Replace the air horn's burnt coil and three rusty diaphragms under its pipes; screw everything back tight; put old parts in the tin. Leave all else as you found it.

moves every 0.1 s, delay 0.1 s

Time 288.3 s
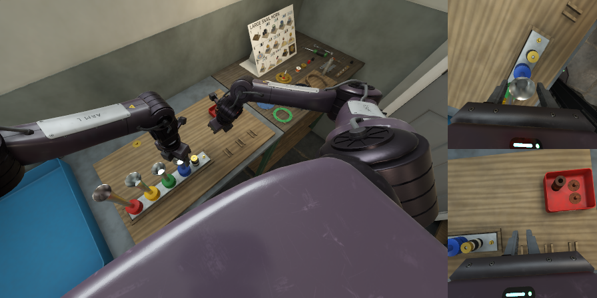C560 R492654365475593528575500566016e581577326 L456651323500600500585500447062e415548271

L500499498500554500500
L500499499500554500500
L500499499500554500500
L500499498500554500500
L500499498500554500500
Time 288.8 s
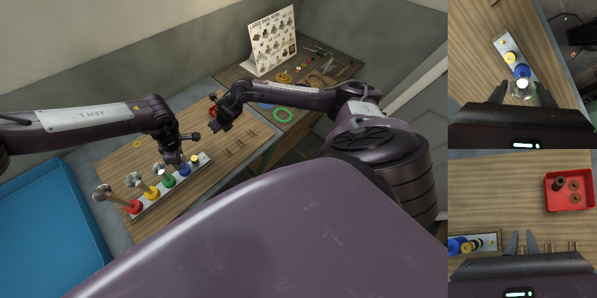C560 R492654365475593528575500566016e581576326 L456650323500600500497500400062e418540273

L500499498500554500500e506495502
L499499499500554499500e500501500
L499499499500554499500e499503500
L499499499501554500500e501504501
L500500498501554500500e502501501
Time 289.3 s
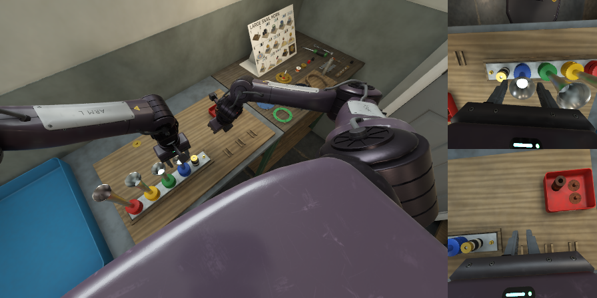C560 R492654365475593528575500566016e581576326 L456650323500600500417500444062e420537273

L500500498500555500500e502501501
L500499498500555500500e501503501
L500499498500554500500e501504501
L499499498500554500460e502501501
L499499499500554500460e502501501
